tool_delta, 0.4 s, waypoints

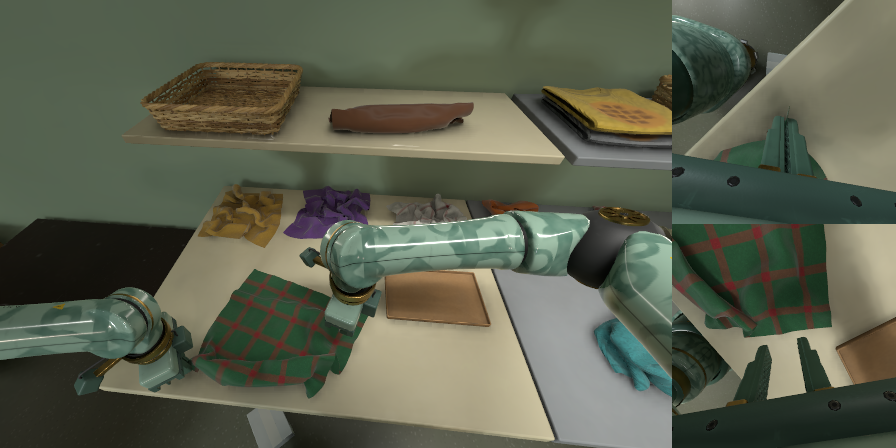R 25 480 216, 0 100 2, 38 -1 92, 30. L -299 566 160, 0 100 1, -49 -1 87, 2. Base. Head 6 46. Camera 1405, 0 72 70, 100 0 0

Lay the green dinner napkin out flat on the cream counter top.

R501543546491504523485 L500500500500500500503
